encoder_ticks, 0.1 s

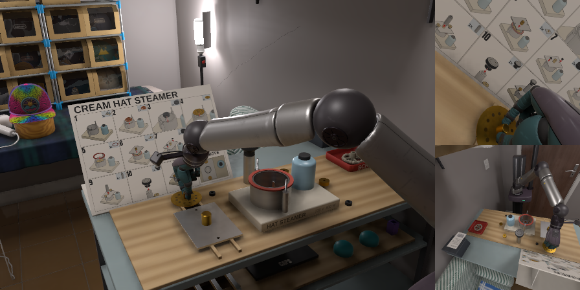R joints -43 53 -27 61 -5 40 39, 696 286 36, 1 -7 -100, 100 -9 2, 3, tips 15 33 125, 16 59 126, 6 44 72, -10 40 64, -22 39 58. Torso joints 592. Base. Camera -161 690 586, 79 -47 -40, -52 -85 -2
1556,2650,1736,2742,1996,2499,2486,3,15,33,125,16,59,126,6,44,72,-10,40,64,-22,39,58,592,0,0,2048

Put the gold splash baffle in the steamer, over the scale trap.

1555,2650,1736,2741,1996,2500,2486,1,15,40,123,16,53,124,6,44,69,-10,40,61,-20,39,56,592,0,0,2048
